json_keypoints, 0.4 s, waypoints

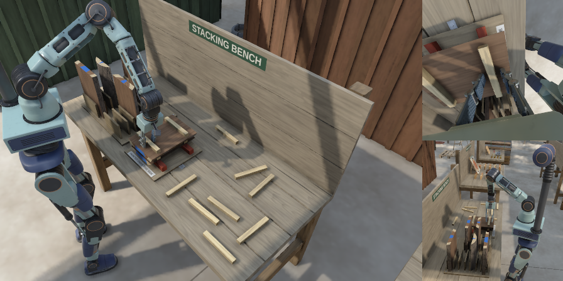R 402 -135 120, -8 27 -96, -95 -30 0, 44. Base. Camera 191 -1221 1144, 31 65 -69, 90 -43 1
{"arm": {"points": [411.3, -167.1, 235.3, 432.0, -125.6, 120.2, 371.1, -144.6, 120.0]}, "base": [0.0, 0.0, 0.000]}

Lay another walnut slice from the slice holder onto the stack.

{"arm": {"points": [435.4, -64.7, 350.2, 456.6, -23.7, 235.0, 395.7, -42.8, 234.6]}, "base": [-0.2, 0.1, 0.000]}
